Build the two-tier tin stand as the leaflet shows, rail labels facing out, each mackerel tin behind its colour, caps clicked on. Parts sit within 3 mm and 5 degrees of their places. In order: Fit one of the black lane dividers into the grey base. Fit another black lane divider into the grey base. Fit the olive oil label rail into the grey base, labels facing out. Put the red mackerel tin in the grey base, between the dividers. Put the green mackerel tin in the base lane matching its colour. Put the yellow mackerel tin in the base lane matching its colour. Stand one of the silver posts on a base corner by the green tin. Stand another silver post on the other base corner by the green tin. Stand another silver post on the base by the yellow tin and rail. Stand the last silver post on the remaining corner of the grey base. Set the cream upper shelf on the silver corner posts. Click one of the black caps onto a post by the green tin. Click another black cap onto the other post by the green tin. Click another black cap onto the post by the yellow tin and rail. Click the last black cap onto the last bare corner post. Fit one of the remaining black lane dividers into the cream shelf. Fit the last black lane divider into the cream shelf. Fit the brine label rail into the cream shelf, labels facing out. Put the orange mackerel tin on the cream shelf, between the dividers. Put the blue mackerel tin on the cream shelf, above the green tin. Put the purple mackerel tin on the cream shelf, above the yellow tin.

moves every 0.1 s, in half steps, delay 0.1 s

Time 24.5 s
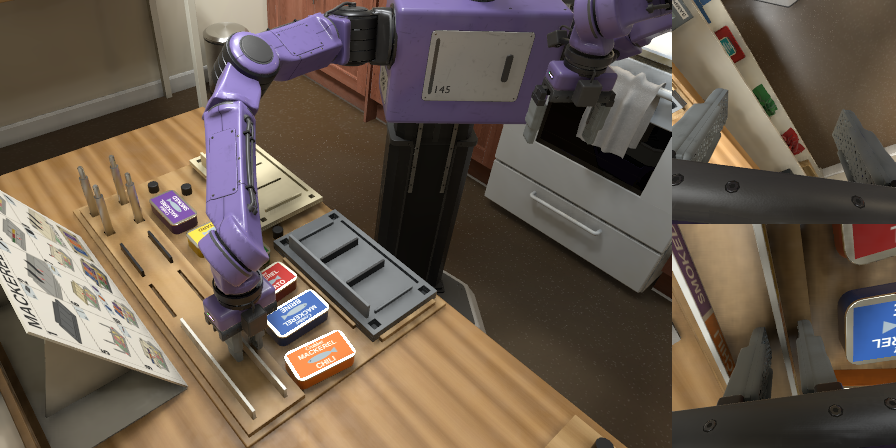C542 R471684380500600500576500565026e467604460 L600627452500600500600500505094e677567485

hold
R500500500500500500500
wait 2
R500486500
R501470502e493492507
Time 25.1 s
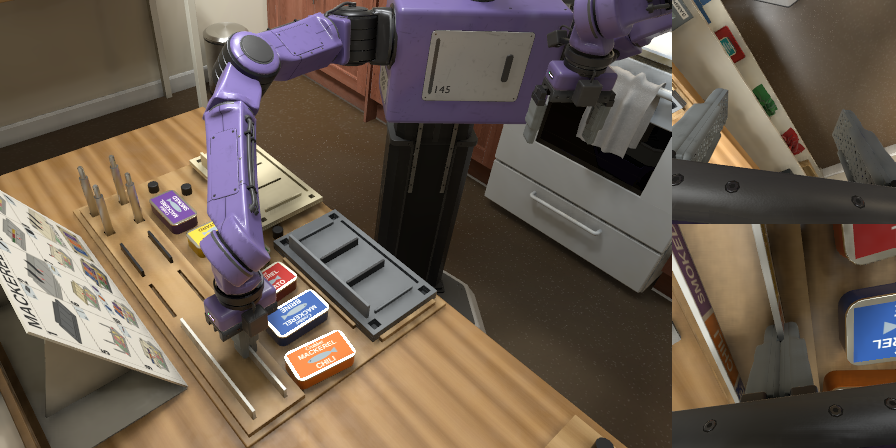C542 R471684380500600500576500565004e467603460 L600627452500600500600500505094e677567485

R511446510e485478517
R523430526e475466528
R549424552e462452545
R573428579e455448556
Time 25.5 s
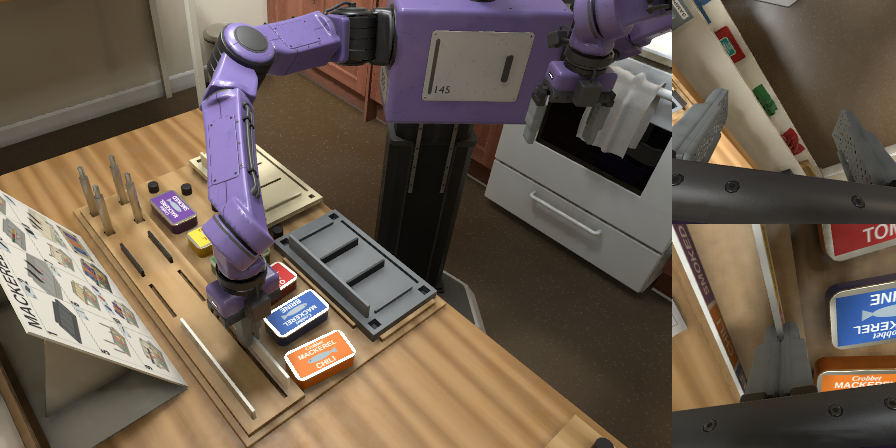C542 R473676382499600500576501565004e465601462 L600627452500600500600500505094e677567485

R594442602e454452562
R606456613e459462559
R612472619e466472552
R614482622e472478546
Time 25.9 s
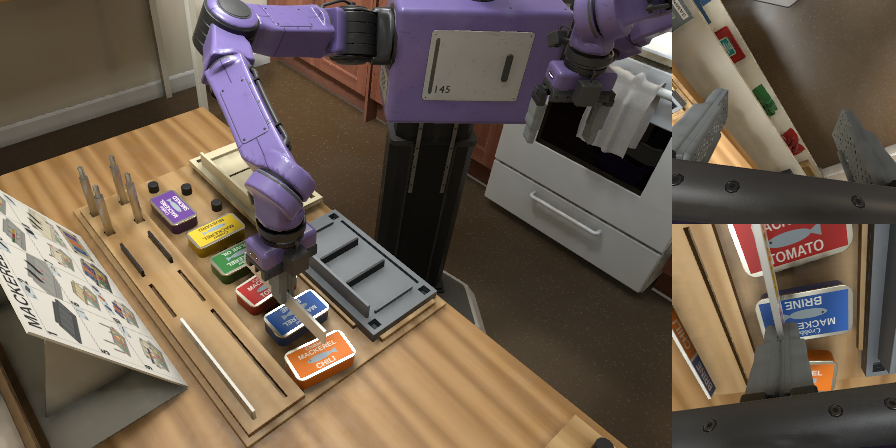C542 R487667396499600499576501565004e458593471 L600627452500600500600500505094e677567485

R614494622e481484533
R615502624
R615510624
R614520622
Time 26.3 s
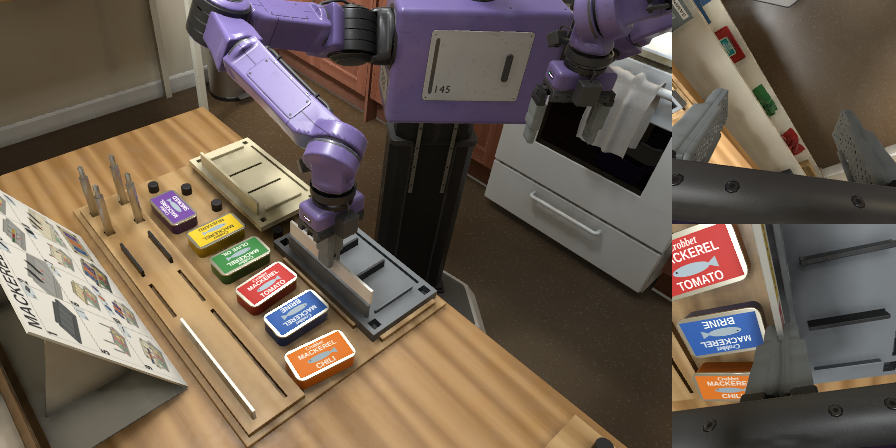C542 R505666415499600499576501565004e454590478 L600627452500600500600500505094e677567485

R607536615503500498500
R598552604e524492474
R573558579
R548556555
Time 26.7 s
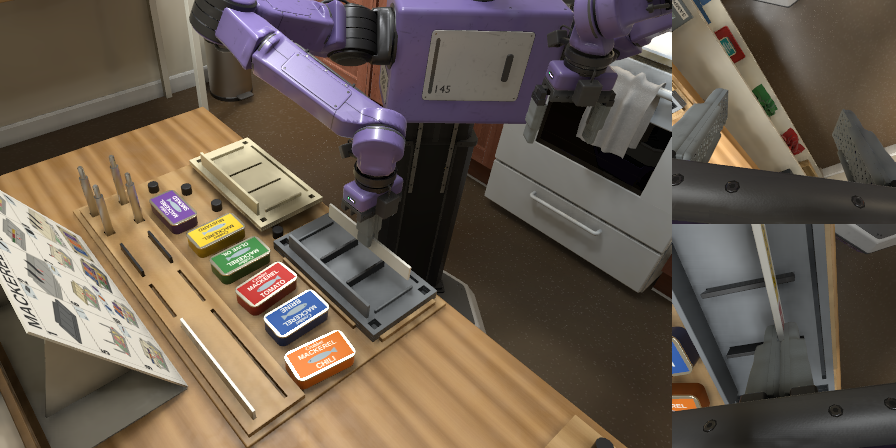C542 R522671432499600500576501565004e456587476 L600627452500600500600500505094e677567485

R525540529
hold
hold
hold
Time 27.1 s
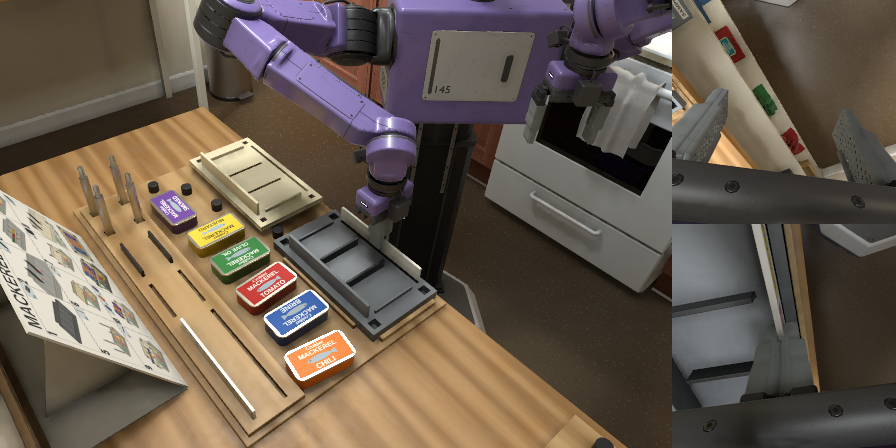C542 R526677436500600501576500565004e459588473 L600627452500600500600500505094e677567485

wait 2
R500502500
R500506500498498501500
R500510500
R500510500
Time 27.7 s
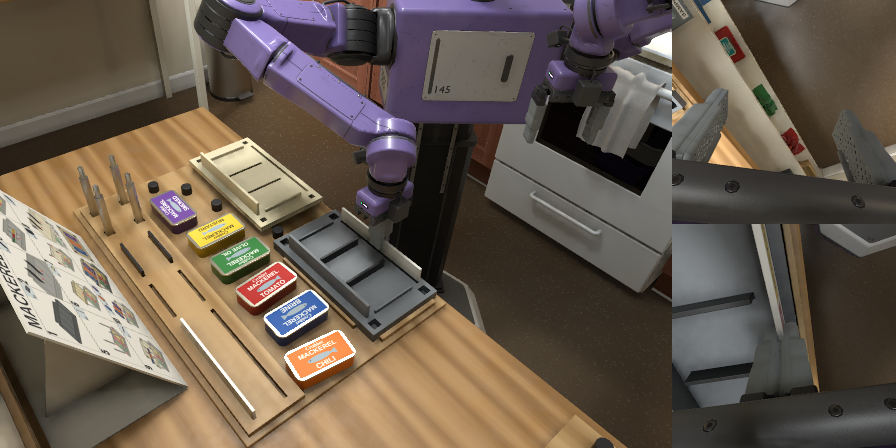C542 R526678437500600500576500565004e459588472 L600627452500600500600500505094e677567485

R500510500
R500510500
R500512500
R500512500
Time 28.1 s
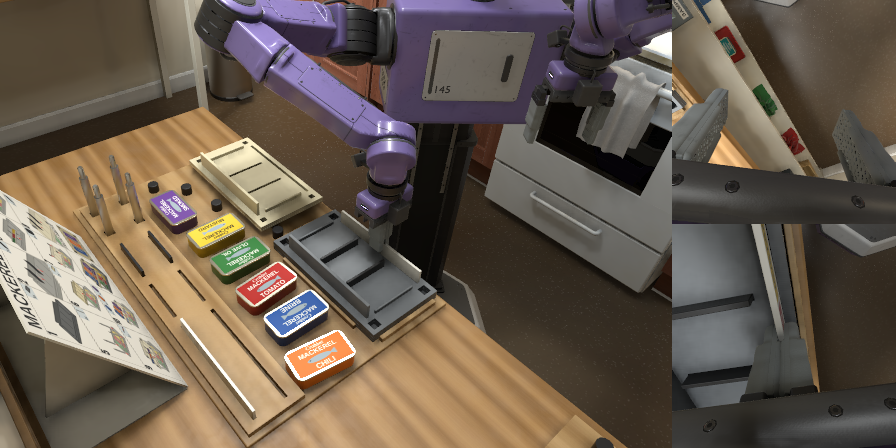C542 R526679437500600499576501565004e459588472 L600627452500600500600500505094e677567485

R500512500
hold
hold
R500500500
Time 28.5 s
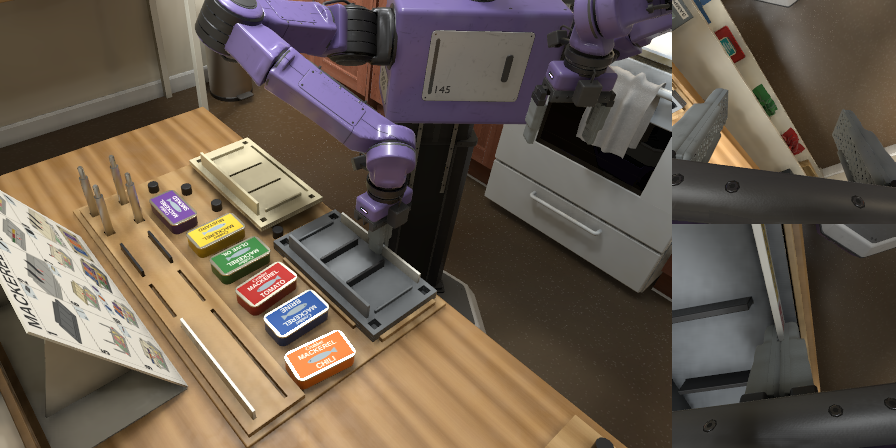C542 R526681437499600500576501565004e460589471 L600627452500600500600500505094e677567485

hold
hold
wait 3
R500500500500500500514
hold
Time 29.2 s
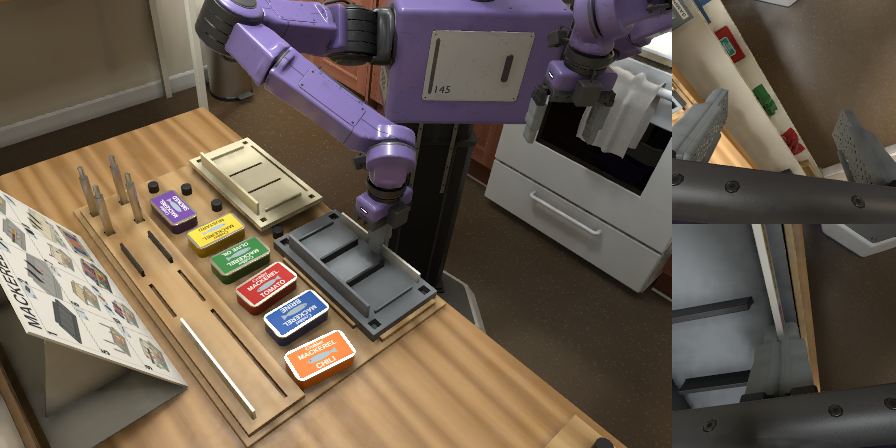C542 R526681437499600500576500565004e460589471 L600627452500600500600500505094e677567485

hold
hold
R500494500
R500480500
